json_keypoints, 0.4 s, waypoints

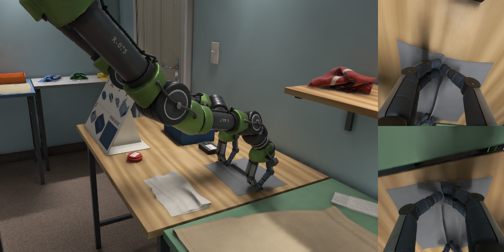R 713 -104 15, 0 0 -100, -99 11 0, 0, tips 0 -5 141, 12 9 144, -12 9 144. L 723 91 18, -1 0 -100, 100 7 -1, 0, tips 0 7 146, 12 -8 147, -12 -8 147. Base. Camera 22 -824 537, 47 82 -32, 87 -49 3
{"right": {"points": [712.9, -104.4, 135.2, 723.0, -105.5, 15.2, 703.1, -103.4, 15.2], "thumb": [0.0, -5.1, 140.8], "index": [11.5, 9.4, 144.3], "middle": [-11.5, 9.5, 144.3]}, "left": {"points": [723.4, 91.3, 138.0, 732.7, 91.7, 17.9, 712.7, 90.2, 18.0], "thumb": [0.0, 7.0, 145.6], "index": [11.5, -7.7, 146.6], "middle": [-11.5, -7.6, 146.8]}, "base": [0.0, 0.0, 0.000]}

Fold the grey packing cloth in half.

{"right": {"points": [707.9, -105.5, 169.7, 717.7, -105.5, 49.7, 697.8, -103.6, 49.8], "thumb": [0.0, 8.8, 134.5], "index": [11.5, -3.2, 139.1], "middle": [-11.5, -4.3, 138.7]}, "left": {"points": [715.2, 91.8, 172.2, 725.4, 92.2, 52.2, 705.4, 90.7, 52.1], "thumb": [0.0, -17.2, 132.1], "index": [11.5, 11.2, 137.0], "middle": [-11.5, 12.2, 137.1]}, "base": [0.2, 0.1, 0.000]}
